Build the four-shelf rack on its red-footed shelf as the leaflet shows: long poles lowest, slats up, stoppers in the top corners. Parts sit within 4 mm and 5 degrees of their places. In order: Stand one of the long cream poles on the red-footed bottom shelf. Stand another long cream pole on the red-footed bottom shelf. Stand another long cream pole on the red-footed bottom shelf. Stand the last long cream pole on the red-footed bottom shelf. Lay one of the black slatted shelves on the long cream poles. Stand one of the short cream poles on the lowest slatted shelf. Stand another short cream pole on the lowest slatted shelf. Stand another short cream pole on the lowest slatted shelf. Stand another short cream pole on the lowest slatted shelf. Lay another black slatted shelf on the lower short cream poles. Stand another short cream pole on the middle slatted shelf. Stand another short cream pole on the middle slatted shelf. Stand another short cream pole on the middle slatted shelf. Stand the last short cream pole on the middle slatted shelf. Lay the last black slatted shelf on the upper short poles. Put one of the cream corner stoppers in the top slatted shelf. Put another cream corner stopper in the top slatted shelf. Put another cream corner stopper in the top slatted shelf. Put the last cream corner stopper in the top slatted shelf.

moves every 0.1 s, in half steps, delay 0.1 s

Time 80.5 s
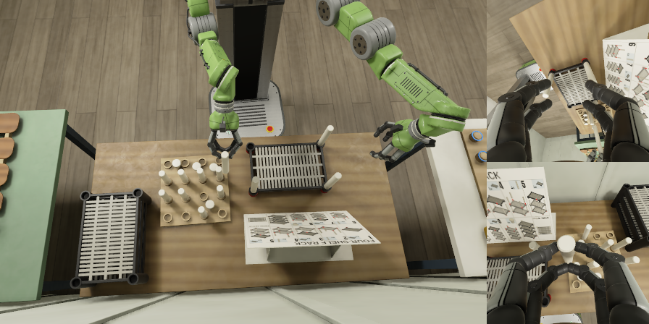C570 R491742348503575434400499495018t519482645i518515644m482505642r482495642e466722458 L615734348474596508469500405052t518534647i518466646m482466646r482534646e595681411

R560540588501476497500
R556546587499476498500
R550554588500478500500
R544562586502480499500
R536564576502484499500
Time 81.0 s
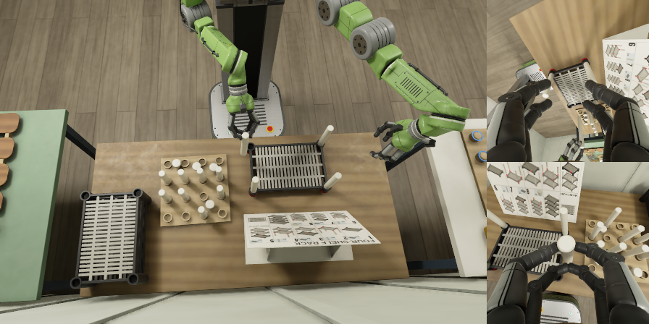C570 R506754370515576436403499476018t519482645i518515644m482505642r482495642e457724475 L615734348474596508469500405052t518534647i518466646m482466646r482534646e595681411

R530562566499486498500
R519552546
R508538525
R502520510
hold
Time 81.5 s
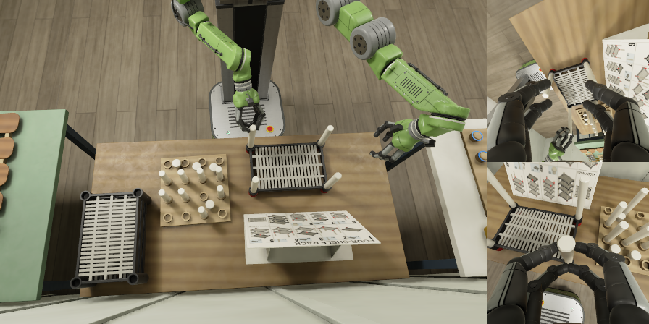C570 R510766380519575437405500470018t519482645i518515644m482505642r482495642e451725480 L615734348474596508469500405052t518534647i518466646m482466646r482534646e595681411

R499500503
hold
hold
R499504503
R499512503
R498522501
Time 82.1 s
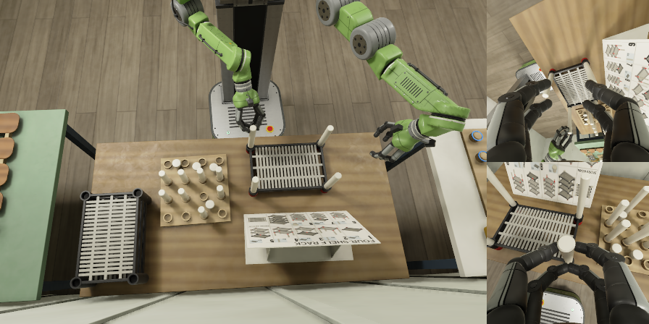C570 R511767380520575437405500470018t519482645i518515644m482505642r482495642e451725480 L615734348474596508469500405052t518534647i518466646m482466646r482534646e595681411

R496526502
R494528502
R494526502
R496516502
hold
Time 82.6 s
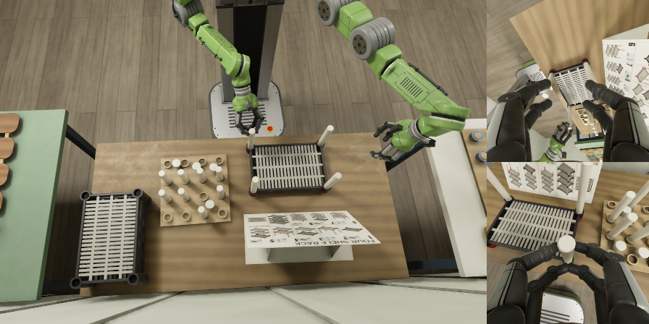C570 R510774380520575437405500470018t519482645i518515644m482505642r482495642e451726481 L615734348474596508469500405052t518534647i518466646m482466646r482534646e595681411

hold
Rt500519492i500474488m500478488r500521488
R498502501502498499500t500503499i500495499m500496499r500504499
Rt500499500i500501500m500501500r500499500
R498502501500500500500t500499500i500501500
Rt500499500i500501500m500501499r500499499
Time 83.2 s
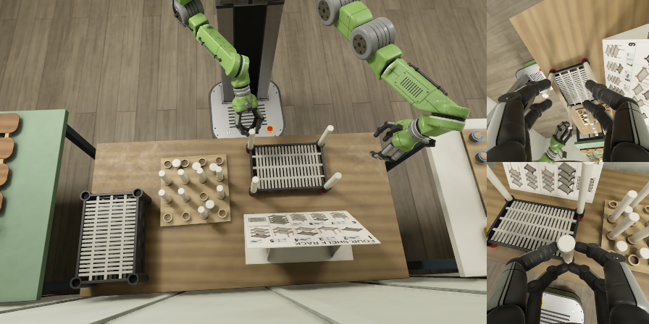C570 R510774380521575438405501469022t519480645i518517645m482507643r482493643e451726481 L615734348474596508469500405052t518534647i518466646m482466646r482534646e595681411

R498498501t500498500i500501500m500501500r500498500
R498482501t500491500i500508500m500512501r500488501
R499464503t500483501i500517501m500522503r500478503
R499450503t500483501i500517501m500526503r500474503
R494448502500502500500t500490501m500520502
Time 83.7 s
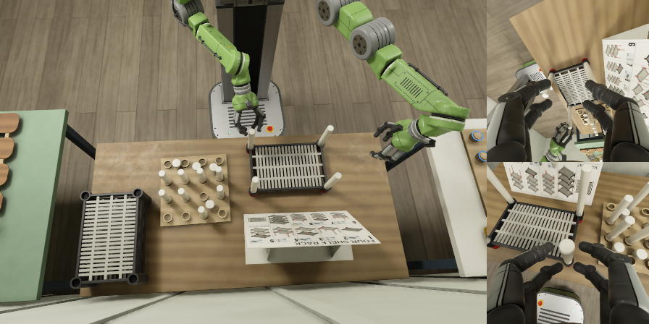C570 R510768380520575438405500469051t519465646i518531646m482525646r482475645e451725481 L615734348474596508469500405052t518534647i518466646m482466646r482534646e595681411

R483458501500504500500t500498500r500488501
R471476503503506501500t500502500
R463488505503506501500m500503500e502504514
R460494504503506501500e502508516
R474498504e502508510
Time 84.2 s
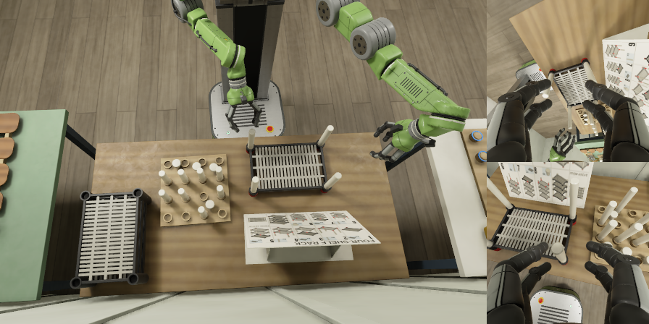C570 R503762381517577438404500474057t519463646i518536646m482536646r482464646e451724484 L615734348474596508469500405052t518534647i518466646m482466646r482534646e595682411

R490498502500502500500
hold
hold
hold
B502495501
B505487504
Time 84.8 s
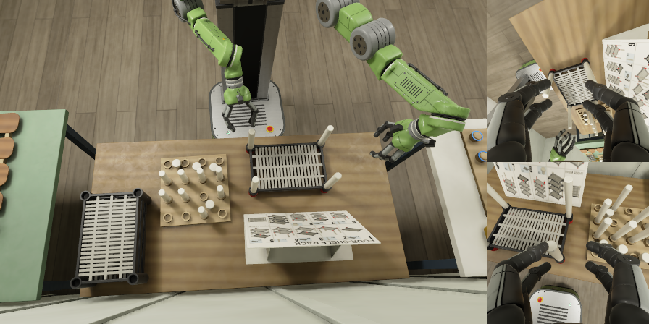C570 R502762381517577438403500474057t519463646i518536646m482537646r482464646e450725484 L615734348474596508469500405052t518534647i518466646m482466646r482534646e595682411

B510477507
B514468509
B517460510
B520453512
B523446515
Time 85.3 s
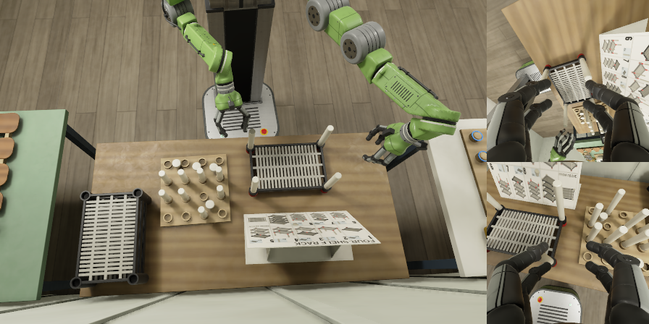C570 R490762372518577438404500472057t519463646i518536646m482537646r482463646e434725473 L604734343474596508472500404052t518534647i518466646m482466646r482534646e581682404

B525441517
B526438517
B528435517
B529434518
B528435518
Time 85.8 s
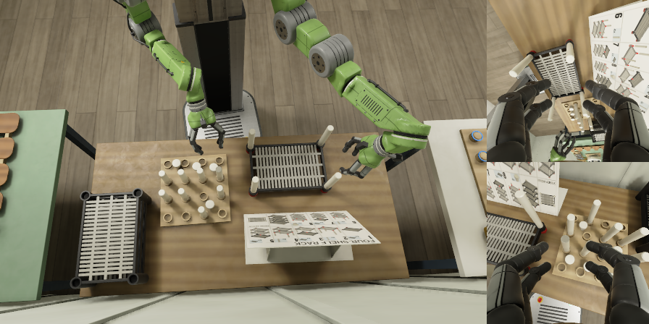C570 R470762356522577439406500467057t519463646i518536646m482537646r482463646e411725456 L585734333473596506477500403052t518534647i518466646m482466646r482534646e561682394

B527437517
B526440516
B524445515
B521451514
B517459512
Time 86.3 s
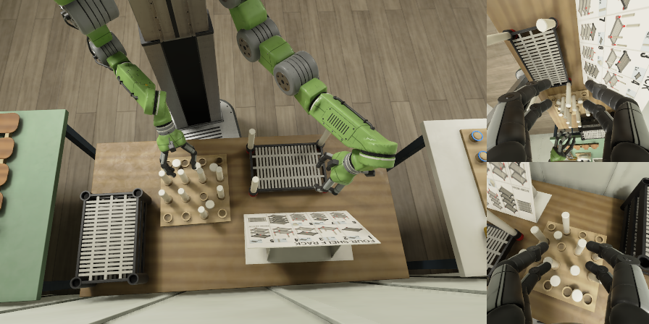C570 R446762335526577441408501460057t519463646i518536646m482537646r482464646e378725428 L562734319473596505483500401052t518534647i518466646m482466646r482534646e532682378

B514467509
B510475507
B506485504
B503494502
hold
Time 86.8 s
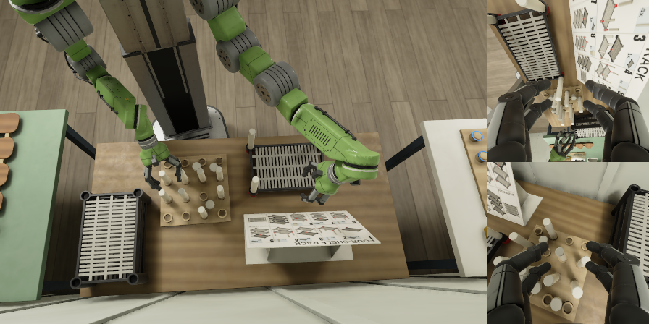C570 R437762326528577442409501458057t519463646i518536646m482537646r482464646e369725420 L554734314473596504486500401052t518534647i518466646m482466646r482534646e524682373

hold
hold
hold
hold
R491496488500502500500t500503500i500498500m500497500r500502500 L482500492
